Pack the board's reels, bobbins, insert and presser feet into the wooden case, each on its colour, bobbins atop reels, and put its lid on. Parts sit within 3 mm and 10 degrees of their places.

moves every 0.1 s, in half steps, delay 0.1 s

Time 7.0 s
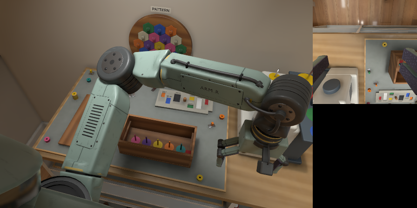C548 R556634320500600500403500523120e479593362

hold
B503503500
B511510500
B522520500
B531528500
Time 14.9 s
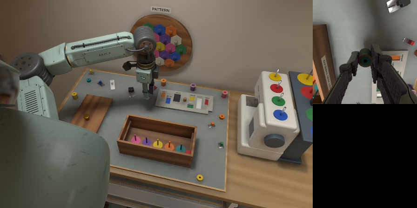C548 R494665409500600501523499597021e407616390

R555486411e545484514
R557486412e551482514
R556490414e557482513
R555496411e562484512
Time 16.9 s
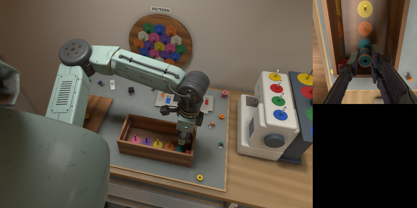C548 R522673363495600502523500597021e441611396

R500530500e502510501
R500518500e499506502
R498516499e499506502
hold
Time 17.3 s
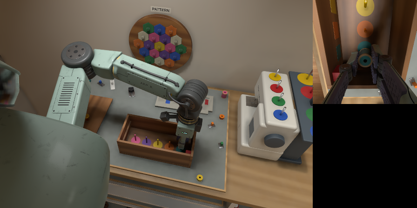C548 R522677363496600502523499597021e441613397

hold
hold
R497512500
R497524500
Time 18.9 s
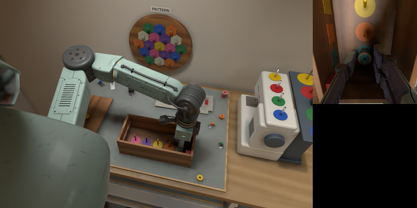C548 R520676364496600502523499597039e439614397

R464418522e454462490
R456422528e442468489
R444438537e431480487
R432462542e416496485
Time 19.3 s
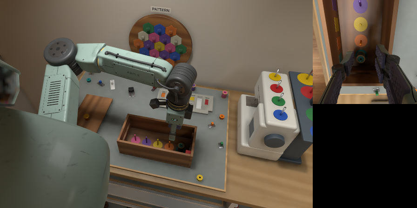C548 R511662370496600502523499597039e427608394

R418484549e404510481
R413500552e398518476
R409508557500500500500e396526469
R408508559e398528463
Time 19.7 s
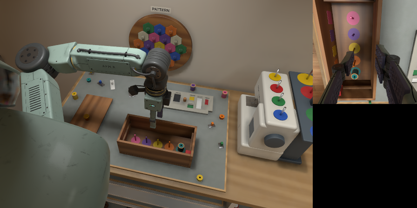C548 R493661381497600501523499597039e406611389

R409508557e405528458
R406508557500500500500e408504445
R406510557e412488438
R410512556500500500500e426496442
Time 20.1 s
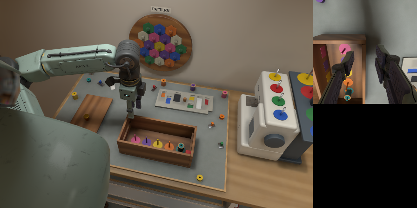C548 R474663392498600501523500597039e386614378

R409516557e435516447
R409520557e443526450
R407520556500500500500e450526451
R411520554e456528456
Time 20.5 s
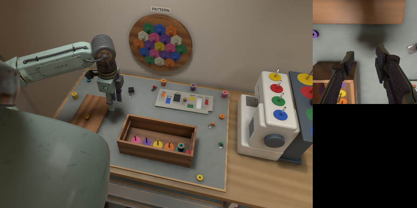C548 R454667404499600500523500597039e373618366

R411520554e463524459
R410522556e466516459
R409522557
R412520557
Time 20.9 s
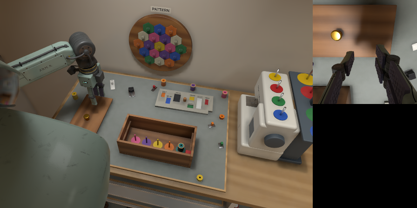C548 R435671415499600500523500597039e367623358

R409522557501500498500
R411520554e485510477
R418518549
R432514542
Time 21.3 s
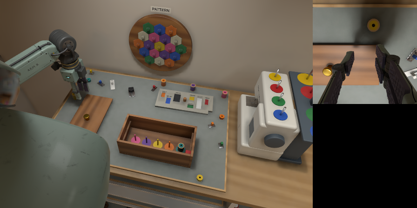C548 R414676427500600500524500597039e364626354

R452512530
R472506518
R491502508
R497500503
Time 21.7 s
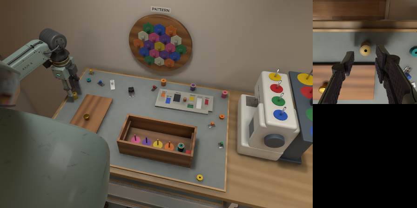C548 R409677431500600500523500597039e363627353

hold
hold
R499522502
R499544502e498516499
R499546502
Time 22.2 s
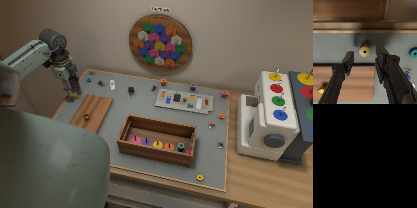C548 R408682431500600500523500597039e363629353

R500532500500500500476
R500518500
R500510500
hold
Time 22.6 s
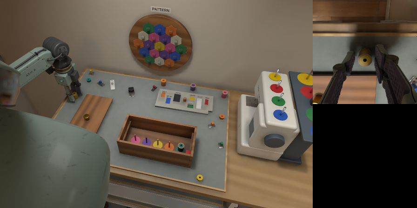C548 R408686431500600500523500597026e363632353

hold
hold
hold
R500500500500500500492
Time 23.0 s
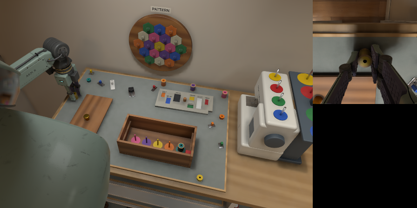C548 R408686431500600500523500597022e363632353

hold
hold
R500486500
R501470498
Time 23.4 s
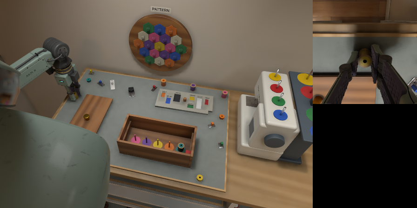C548 R408686431500600500523500597022e363631353

R508452494
R517442488
R538442476e502466501
R556454460e503468503
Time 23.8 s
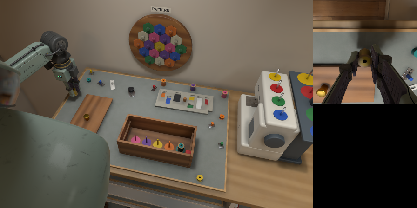C548 R412675429500600501523499597022e363626353

R574468447e505482507
R583480444e507492511
R588484440e512490517
R586484439e513484519
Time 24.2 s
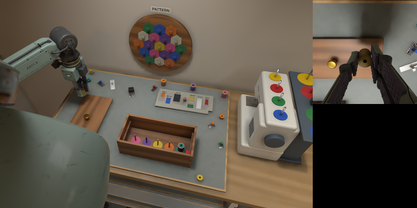C548 R429669417499600501523499597021e365622355

R588482438e518484525
R588482438e521486531
R588482440e529480537
R588484440e537476541
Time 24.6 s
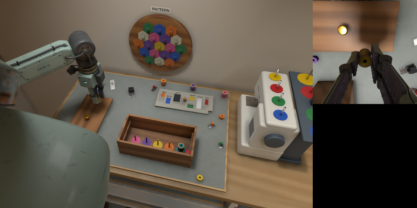C548 R448665404499600501523499597021e370618362

R588484440e540476543
R587484442e547476547
R588488440e550478549
R586494439e560476550
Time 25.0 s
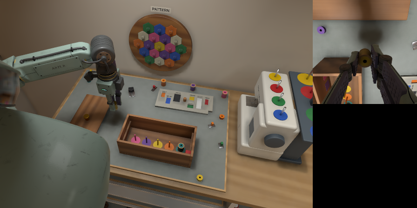C548 R464662393499600501523499597021e380613372

R586498439e567476550
R589502439e575478551
R591504437e583478550
R586506439e588476544
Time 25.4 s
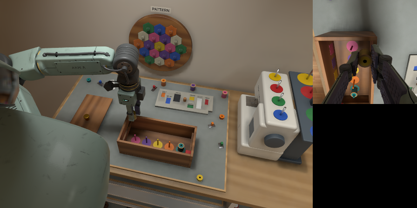C548 R486662379499600501523499597021e396607383

R577504447e583482537
R565504455e572486529
R544504472e548490517
R524502483
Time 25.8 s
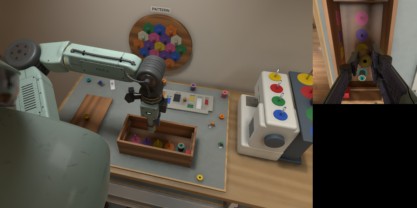C548 R499663370499600501523499597021e412603389

R511500493
R504500498498500499500
hold
hold
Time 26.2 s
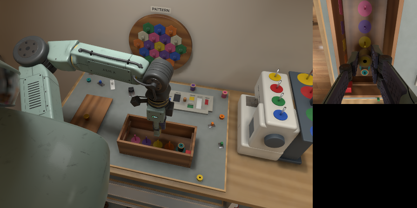C548 R501663368499600500523500597021e413603390

R500518500
R500540500
R500554500
R500554500
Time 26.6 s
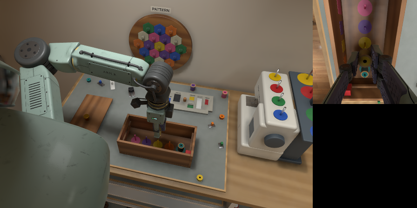C548 R501668368499600500523500597021e414607391

R500540500
R500526500
R500516500e497498500
R500510500e497498500
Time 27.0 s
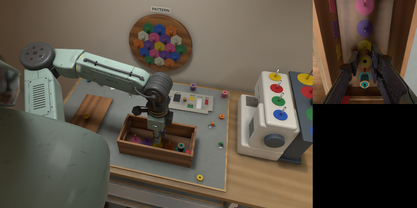C548 R501676368499600500523500597022e414610392

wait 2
R500500500
hold
R500502500
R500512500
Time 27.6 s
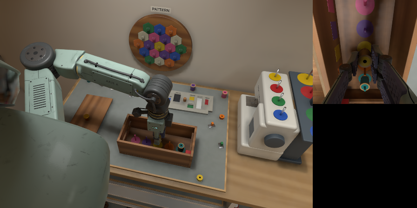C548 R501677368499600500523500597022e414610392

R500524500
R500532500
R500530500
R500522500
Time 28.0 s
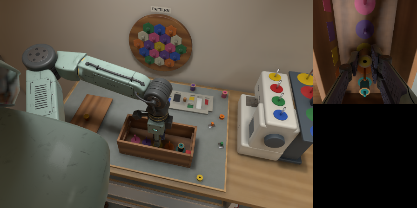C548 R501682368499600500523500597022e415613393

R500510500501500498510
R500502500501500498509
hold
hold
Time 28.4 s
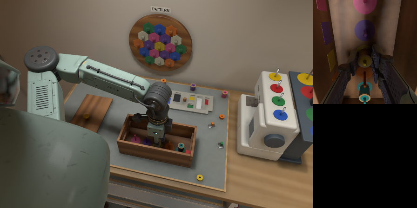C548 R501684368500600501523499597031e414614393

R500498500
R500488500
R500472500
R500448500e496470492
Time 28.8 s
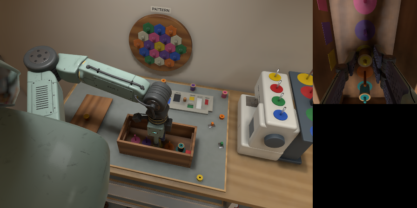C548 R501683368500600501523499597031e414613392

R502428501499500502509e498460490
R508418506e502460491
R517424514498498499500e508468494
R536444529500498497500
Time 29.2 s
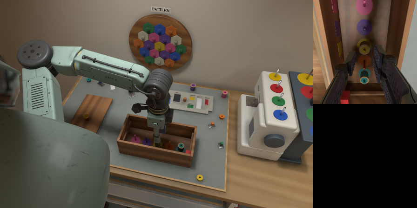C548 R502668369500600500523500597038e414604390

R551470545498496496500
R569490557499496494500
R577502564499496494500
R582506567499494494500e560512516
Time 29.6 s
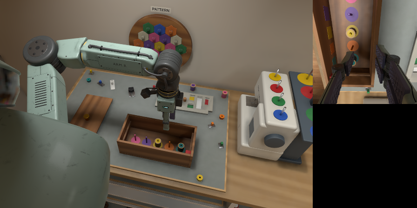C548 R514662379503600499521500598040e424606393

R582510570499494492500e558510511
R582512570499494492500
R580516566501494493500
R582520567501494493500
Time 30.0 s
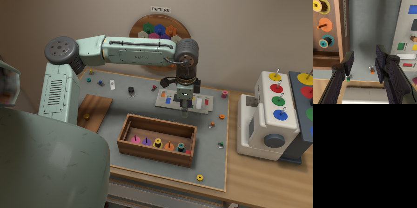C548 R531664394508600498516501599040e437609396

R582522567502494491500e564522504
R577524566502494491500e564520501
R579522568502496491500e569522498
R581524569501496493500e578526494
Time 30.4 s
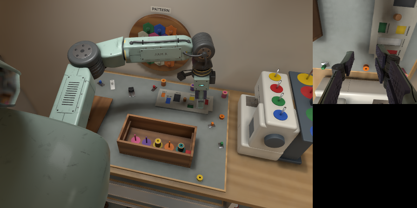C548 R547668408513599498513500599040e452614396

R582524567501494493500e580524488
R580524566502494491500e585526485
R580522566502494491500e587526476
R573520560502494491500e587522473
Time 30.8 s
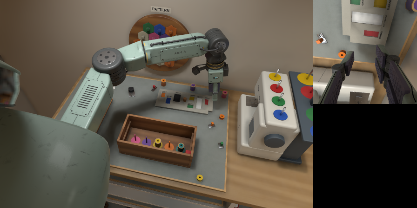C548 R564673422517598498509501600040e471619393

R562518554e583518465
R544512538502496494500e561512473
R525510520
R510504510
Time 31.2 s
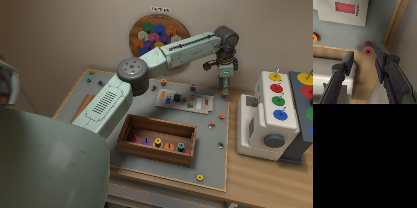C548 R575676431521598498506501600040e484622387

hold
R502500501
hold
R500504500
